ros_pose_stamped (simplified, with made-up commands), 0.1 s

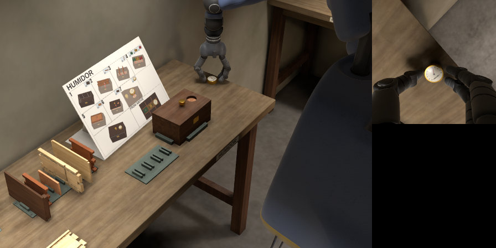R 850 -405 30, -1 0 -100, -63 -77 1, 53, tips 0 -38 177, 15 37 178, -15 37 178. Base. Camera -328 948 1175, 55 -56 -62, -71 -70 0
pose: {position: {x: 0.8505, y: -0.4049, z: 0.0296}, orientation: {x: 0.942, y: -0.336, z: -0.003, w: 0.003}}
gripper: {position: 0.0527}
thumb: {thumb_x: 0.0000, thumb_y: -0.0381, thumb_z: 0.1766}
index: {index_x: 0.0152, index_y: 0.0371, index_z: 0.1782}
middle: {middle_x: -0.0152, middle_y: 0.0372, middle_z: 0.1779}
base: {forward: 0.0000, left: 0.0000, turn_left: 0.000}

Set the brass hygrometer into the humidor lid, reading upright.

pose: {position: {x: 0.8504, y: -0.4048, z: 0.0297}, orientation: {x: 0.942, y: -0.336, z: -0.003, w: 0.003}}
gripper: {position: 0.0429}
thumb: {thumb_x: 0.0000, thumb_y: -0.0337, thumb_z: 0.1766}
index: {index_x: 0.0152, index_y: 0.0327, index_z: 0.1782}
middle: {middle_x: -0.0152, middle_y: 0.0327, middle_z: 0.1779}
base: {forward: -0.0001, left: -0.0001, turn_left: -0.001}
